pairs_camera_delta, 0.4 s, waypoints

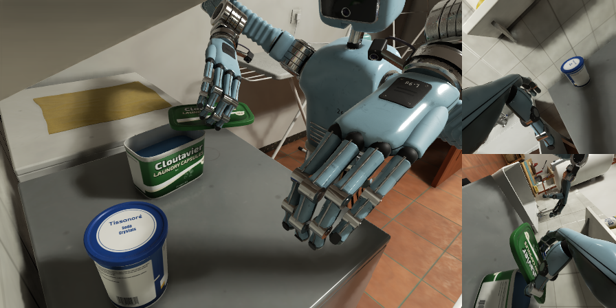R -47 -95 626, -53 79 30, 27 49 -83, 105, tips 16 29 126, 25 153 126, 6 148 128, -11 144 122, -27 147 106. L 122 52 338, -4 84 54, 79 -30 54, 108, tips 16 -21 126, 24 -156 127, 6 -157 126, -11 -158 122, -28 -157 102. Camera 434, 4 -84 -54

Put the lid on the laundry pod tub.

R: position x=-61 y=+17 z=-4 rotation rx=+0.2 ry=-17.8 rz=-10.8 grip=-3 thumb thumb_x=+0 thumb_y=+1 thumb_z=+0 index index_x=+0 index_y=-4 index_z=+1 middle middle_x=+0 middle_y=+0 middle_z=+0 ring ring_x=+0 ring_y=+0 ring_z=+0 | L: position x=+0 y=+0 z=+0 rotation rx=+0.0 ry=+0.0 rz=-0.1 thumb thumb_x=+0 thumb_y=+0 thumb_z=+0 index index_x=+0 index_y=+0 index_z=+0 middle middle_x=+0 middle_y=+0 middle_z=+0 ring ring_x=+0 ring_y=+0 ring_z=+0 little little_x=+0 little_y=+0 little_z=-1
